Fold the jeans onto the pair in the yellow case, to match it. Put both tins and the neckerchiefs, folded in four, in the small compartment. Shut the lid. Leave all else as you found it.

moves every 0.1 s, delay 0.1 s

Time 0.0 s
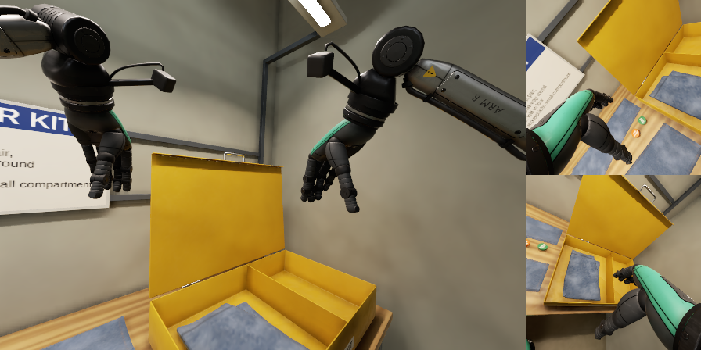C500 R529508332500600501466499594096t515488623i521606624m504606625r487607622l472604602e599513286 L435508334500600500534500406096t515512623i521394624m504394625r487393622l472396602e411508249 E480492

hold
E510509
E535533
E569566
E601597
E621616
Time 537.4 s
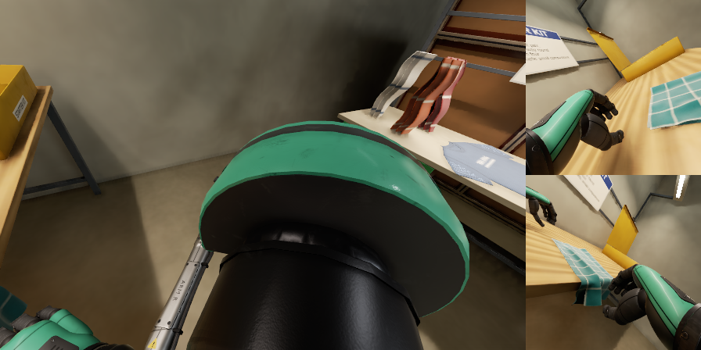C539 R424608256438578505425439524030t515524625i521569625m504569625r487570622l472571610e489583331 L332603191456578545566562457030t515476624i521431625m504431625r487430622l472428609e437546126 E422538

hold
hold
hold
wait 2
R505499502502499505500t500499500i500501500m500501500l500501500 L505487499501501502500t500501500i500499500m500499500r500499500l500498500
R509499504504498510500t500498500i500502500m500502500r500502500l500503500e504497505 L509475497502501503500t500503500i500498500m500497500r500497500l500497500
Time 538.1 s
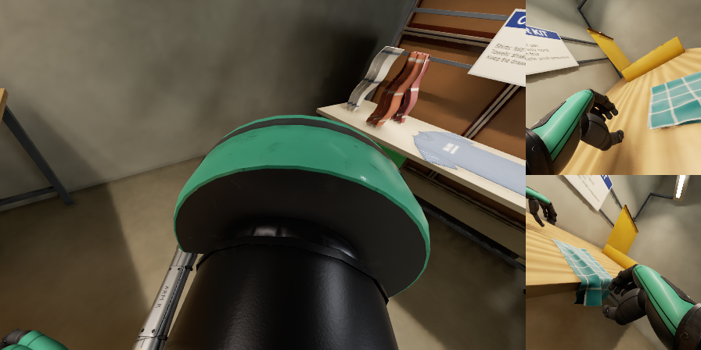C539 R423608253437578503424438521030t515524625i521569625m504569625r487570622l472571610e485583331 L334602185454578543568562460030t515476624i521431625m504431625r487430622l472428609e442545123 E420538

R511499504504497513500t500496500i500504500m500504500r500504500l500504500 L511470495502500504500t500504500i500496500m500496500r500496500l500496500
R510499504504496513500t500498500i500502500m500501500r500502500l500502500 L512470496502500504500t500502500i500498500m500498500r500498500l500498500
R510499504504496512500t500496500i500504500m500504500r500504500l500504500 L511471497502500504500t500504500i500496500m500497500r500497500l500496500
R510499505504497512500t500498500i500501500m500501500r500501500l500502500 L510470497502501505500t500503500i500498500l500498500
R510500505504497512500t500495500i500504500m500505500r500504500l500505500 L511471497502501505500t500505500i500496500m500496500r500496500l500496500
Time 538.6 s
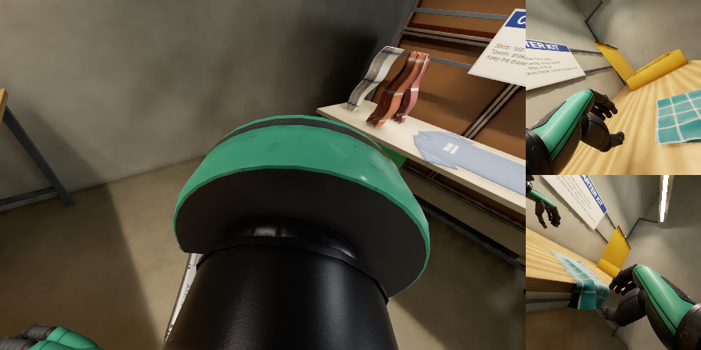C539 R428607255421561504439421511038t515521625i521574626m504574625r487574622l472576610e489581334 L339586183449572546562568462039t515480624i521426625m504426625r487426622l472423609e450542115 E420538

R510499504504497512500t500498500i500501500m500501500r500501500l500501500 L511471496502501504500t500502500i500498500m500498500r500498500l500498500
R510499504504497512500t500495500i500505500m500505500r500505500l500504500 L511471496502500504500t500504500i500496500m500496500r500496500l500496500
R509499504504497511500e501497503 L510473497502500504500
R505500503503498507500 L507484498
L502494500
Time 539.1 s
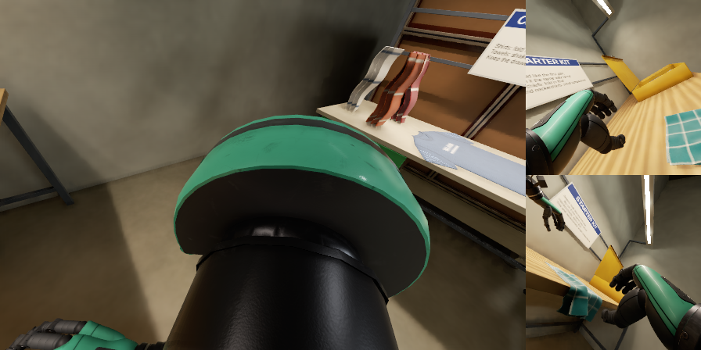C539 R433606257410543503457410502049t514515625i521579626m504579625r487579622l472581610e490580336 L345571181443567548557574464049t514485624i521421625m504421625r487421622l472419609e457539110 E420538

L500500501
hold
hold
hold
hold
L501502502499501500500
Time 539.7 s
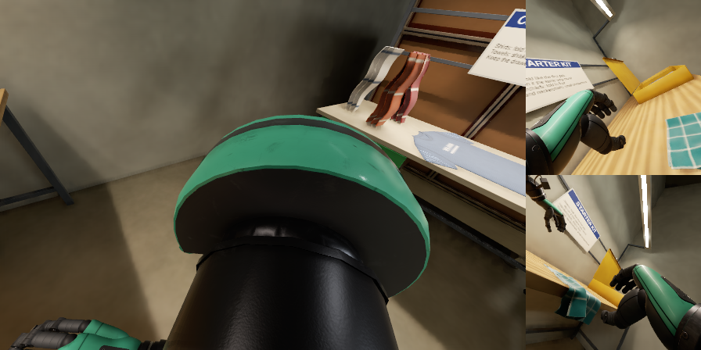C539 R433606258409542503458409501050t514514625i521579625m504579625r487580622l472581610e490580336 L345571181443567548557574464049t514485624i521421625m504421625r487421622l472418609e457539110 E420538

L504504506499502499500
L506506510498502498500
L509509514496503498500
L511512517496504497500e499506501
L513513520495504497500
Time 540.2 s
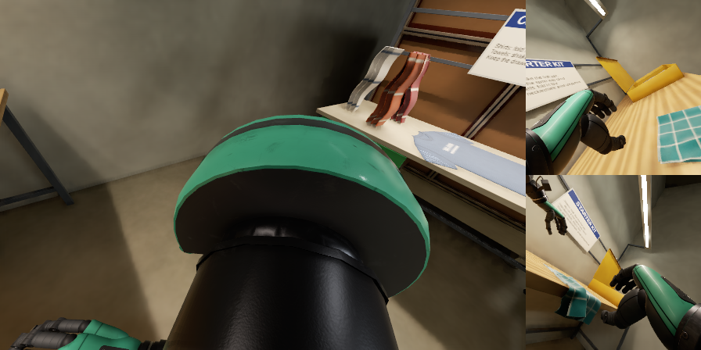C539 R433606257409542503458409501050t514514625i521579625m504579625r487580622l472581610e490580336 L349575187448571548557570457050t514486624i521421625m504421625r487420622l472418609e457540110 E420538

L514515521494503497500
L515513523494503498500
L517514524494503499500
L517511525495503500500
L517508525496502502500e496505503
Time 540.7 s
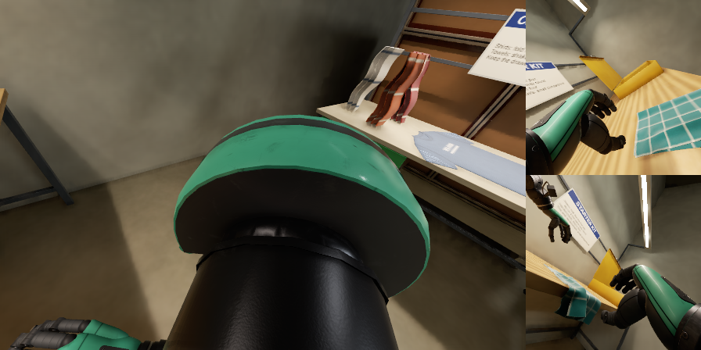C539 R433606257409542503458409501050t514514625i521579625m504579625r487580622l472581610e490580336 L357583199453577543556564447050t514486624i521421625m504421625r487420622l472418609e455543112 E420538

L516504524497502504500e496503503
L518500526498501506500e498505502
L517499521500499506500e500507501
L513501508501496506500e504504498
L511503495502494507500e509502495
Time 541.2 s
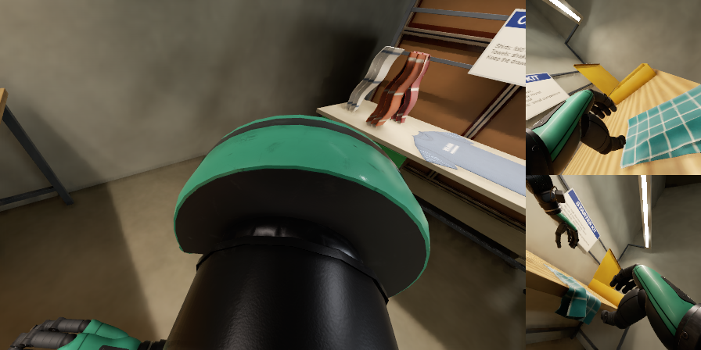C539 R433606257409542503458409501050t514514625i521579625m504579625r487580622l472581610e490580336 L365584208445574540551567447050t514486624i521421625m504421625r487420622l472418609e455545112 E420538

L511502489504493507500e512500493
L513499489506494508500e512496492
L515494493507497508500e512498493
L518490497508500508500e511497494
L520489499509502508500
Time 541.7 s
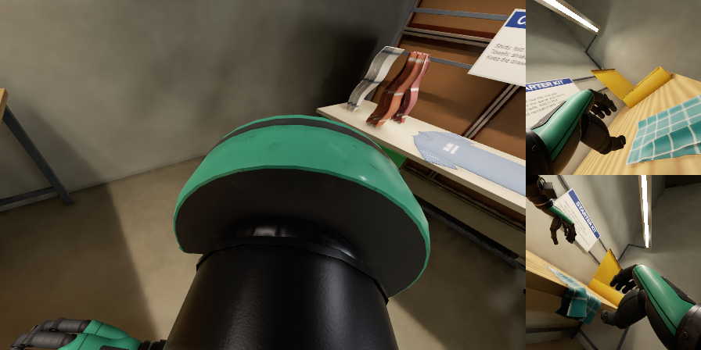C539 R433606257409542503458409501050t514514625i521579625m504579625r487580622l472581610e490580336 L372582204432560543545579459050t514486624i521421625m504421625r487420622l472418609e462544108 E420538

L522487502510503508500
L523488503510505507500
L522488504510506506500
L520489504508506504500
L517492504506505503500
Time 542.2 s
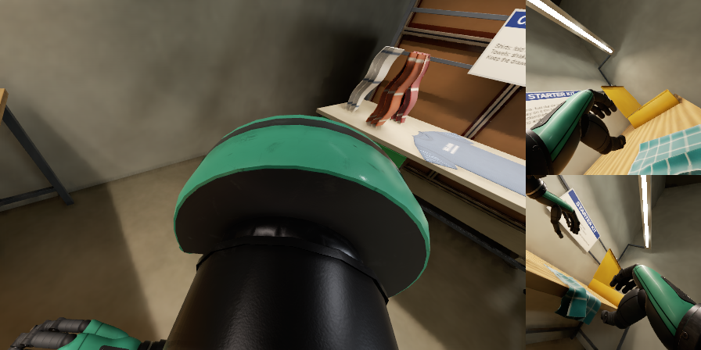C539 R433606257409542503458409501050t514514625i521579625m504579625r487580622l472581610e490580336 L384574206430543558532590471050t514486624i521421625m504421625r487420622l472418609e467544106 E420538

L513493504505505503500
L509495503504504502500
L505498501
hold
hold
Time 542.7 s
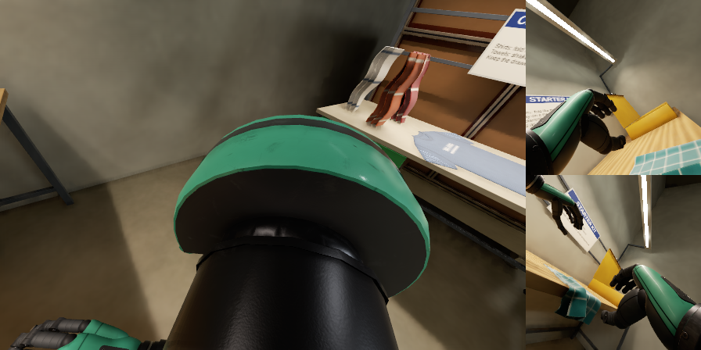C539 R433606257409542503458409501050t514514625i521579625m504579625r487580622l472581610e490580336 L388572208432538563527593474050t514486624i521421625m504421625r487420622l472418609e468543105 E420538

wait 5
L500500500 B500499501
B501493506
L500500500 B502485514
B503476524
B504468532
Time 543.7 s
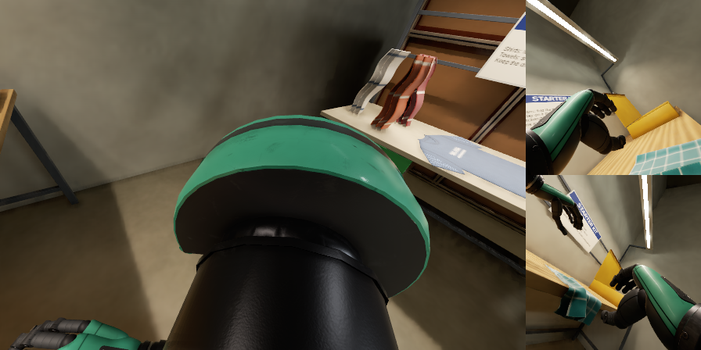C539 R433606258409542504458409501050t514514625i521579625m504579625r487580622l472581610e490580337 L388572208432538563527593474050t514486624i521421625m504421625r487420622l472418609e468543106 E420538

B506460540
B507453547
B508446554
B509441558
B510437562
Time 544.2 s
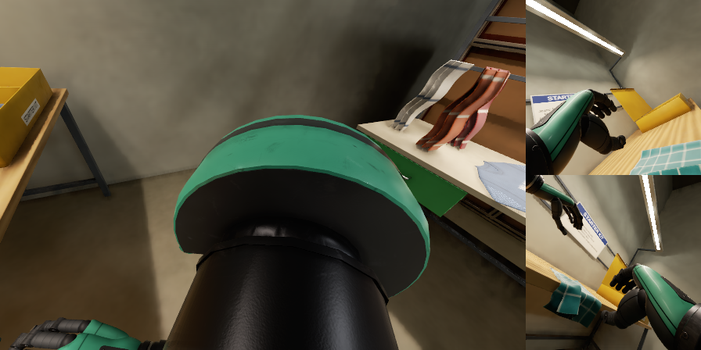C539 R433606258409542504458409501050t514514625i521579625m504579625r487580622l472581610e490580336 L388572208432538563527593474050t514486624i521421625m504421625r487420622l472418609e468543106 E420538

B511435565
B512433567
B512433567
B511434567
B511436564
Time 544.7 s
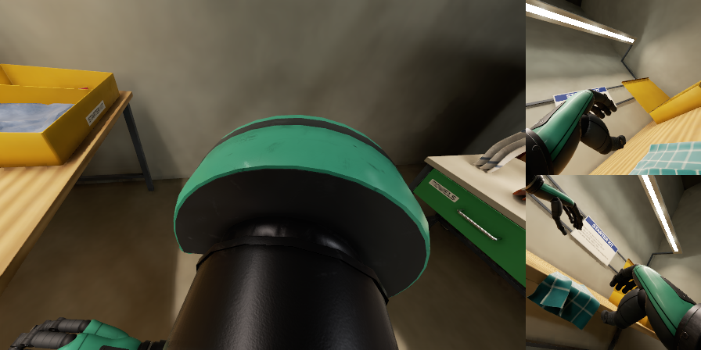C539 R433606257409542503458409501050t514514625i521579625m504579625r487580622l472581610e490580336 L388572207432538563527593474050t514486624i521421625m504421625r487420622l472418609e468543105 E420538

B510439561
B509444556
B507450550
B506456544
B505464537
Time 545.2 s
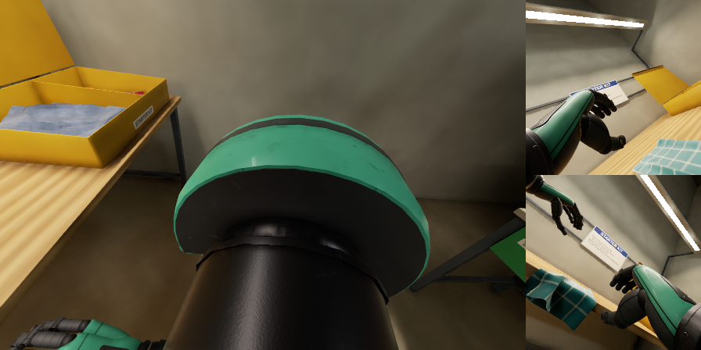C539 R433606257409542503458409501050t514514625i521579626m504579625r487580622l472581610e490580335 L388572207432538563527593474050t514486624i521421625m504421625r487420622l472418609e468543105 E420538

B504472528
B503480519
R500499498500500500500 B501489510
hold
hold
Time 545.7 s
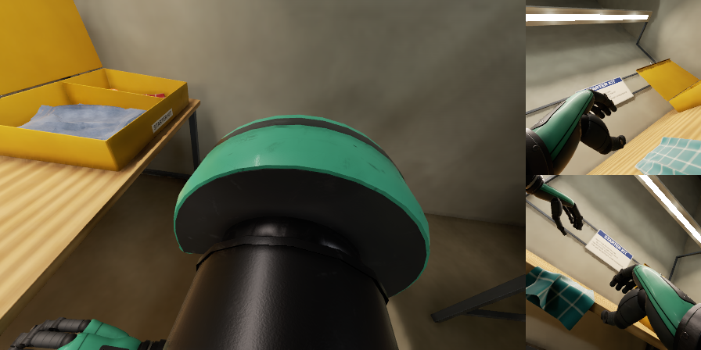C539 R433606257409542503458409502050t514514625i521579625m504579625r487580622l472581610e491580335 L388572207432538563527593474050t514486624i521421625m504421625r487420622l472418609e468543105 E420538

hold
hold
hold
hold
hold
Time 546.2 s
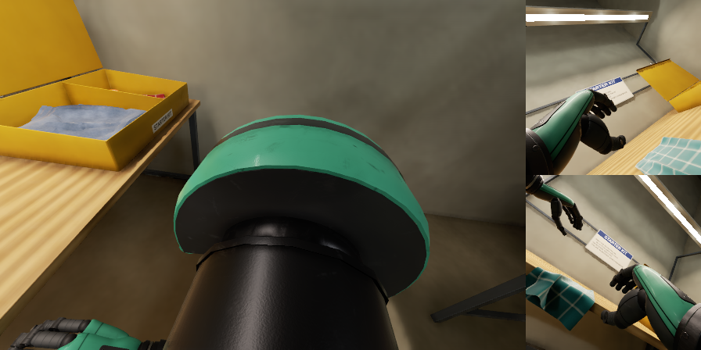C539 R433606257409542503458409501050t514514625i521579625m504579625r487580622l472581610e490580336 L388572207432538563527593474050t514486624i521421625m504421625r487420622l472418609e468543105 E420538

hold
E507500
E526499
E555499
E587498
